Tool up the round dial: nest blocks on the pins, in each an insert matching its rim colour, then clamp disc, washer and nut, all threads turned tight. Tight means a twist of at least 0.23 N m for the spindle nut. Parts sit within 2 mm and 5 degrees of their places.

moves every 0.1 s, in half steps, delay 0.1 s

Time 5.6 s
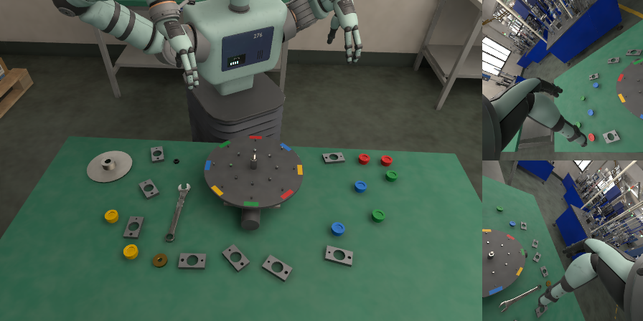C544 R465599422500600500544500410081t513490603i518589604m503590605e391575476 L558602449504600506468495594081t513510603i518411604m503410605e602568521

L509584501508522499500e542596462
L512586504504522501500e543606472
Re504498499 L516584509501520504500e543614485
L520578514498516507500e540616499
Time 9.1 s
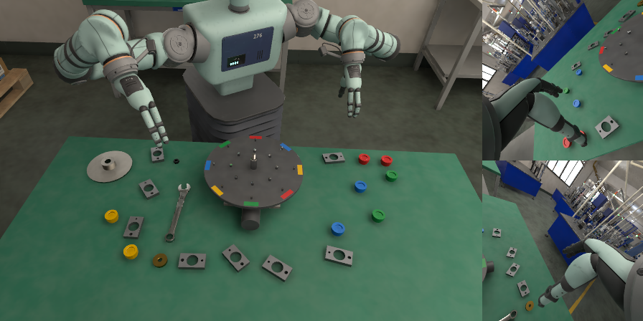C544 R453613383519598494544486411081t513490603i518589604m503590605e388609451 L574647458500600500490500599081t513510603i518411604m503410605e622636526

R582608425503488509500e596592422
R602602446501486515500e606578434
R611586466500484517500e607560448
R606570482500482517500e601544461
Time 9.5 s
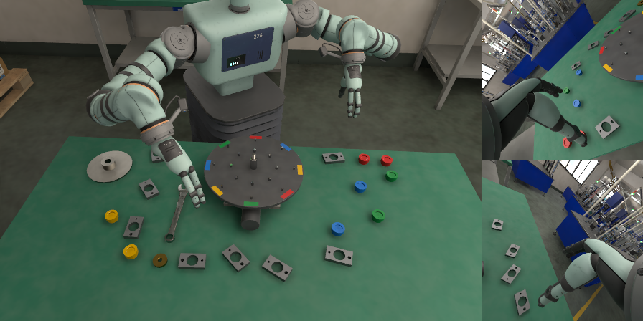C544 R472636367511599500553494415081t513490603i518589604m503590605e408630434 L574647458500600500490500599081t513510603i518411604m503410605e622636526

R592554496499484515500e586532474
R569536504498488511500e566522483
R540518505498494507500
R514506504499498503500
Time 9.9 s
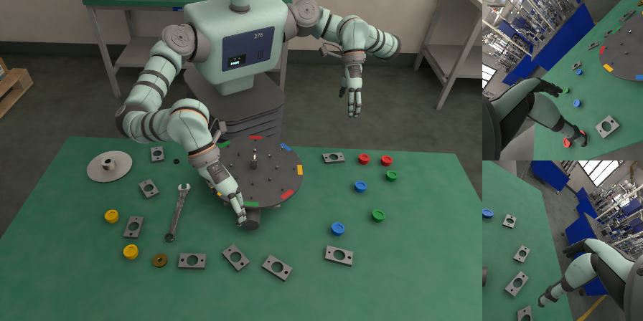C544 R489647365501600501562500422081t513490603i518589604m503590605e426637428 L574647458500600500490500599081t513510603i518411604m503410605e622636526

hold
R499496503
hold
hold
hold
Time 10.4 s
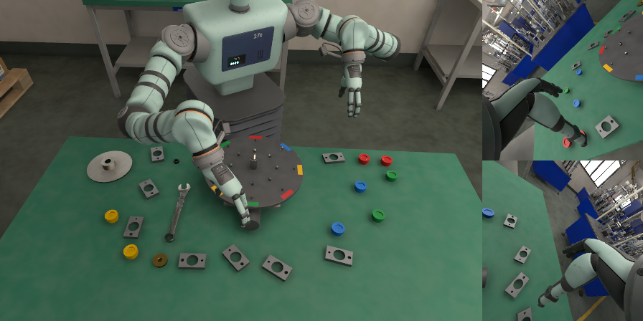C544 R490648365500600500562500422081t513490603i518589604m503590605e427637428 L574647458500600500490500599081t513510603i518411604m503410605e622636526

R499496504
R499494504
R499494504
hold
hold
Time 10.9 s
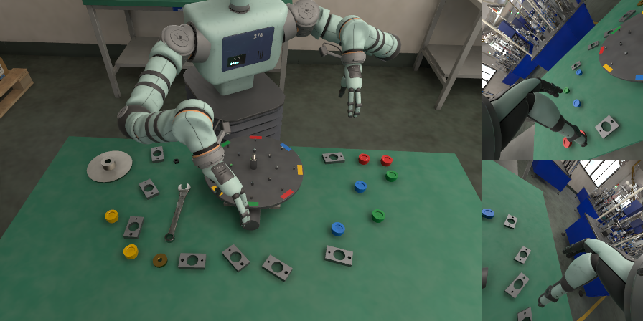C544 R490647366500600500562500422081t513490603i518589604m503590605e427637428 L574647458500600500490500599081t513510603i518411604m503410605e622636526

R505516502t500501501i500499501m500498500 L503516503t500499500i500501500m500502500
R510538503t500504501i500498501 L506540506t500493501i500507501m500507500
R508562504498500501500t500514503i500491502m500495500 L506564504t500489501i500512501m500512500e488566521
R503580503t500501500i500499500m500499500 L503582503t500486501i500513501m500512500e481582524
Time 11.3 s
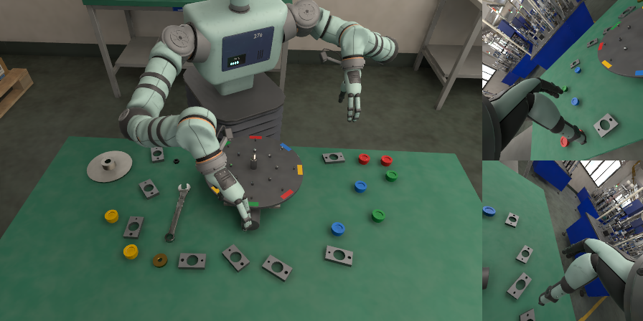C544 R492654366500600500562500422081t513492604i518587605m503588605e428639428 L575654459500600500490500599078t513506604i518416605m503415605e622640528

R501588502500498500500t500497499i500502499 L501590502t500496501i500502500m500501500e476582529
R499590503 L499592503t500484500i500509500m500504500e471576533
R499590503 L497590503t500497500i500503500m500505500e470570536
R499590503t500499500 L498590505t500490500i500507500m500505500e468564536
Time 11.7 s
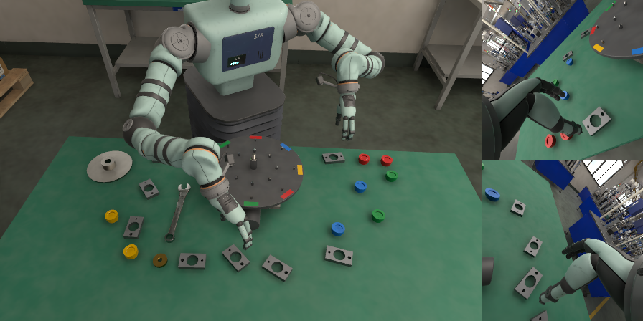C544 R492674366500600500563500422081t513492604i518587605m503587605e426650432 L575674458500600500490500599055t513493605i518426606m503422605e617657535

R499584503 L499586503t500504499i500499500m500501500e469556534
R499576503 L501576502m500501500
R499556503 L501556502
R498532501 L499534503t500502500
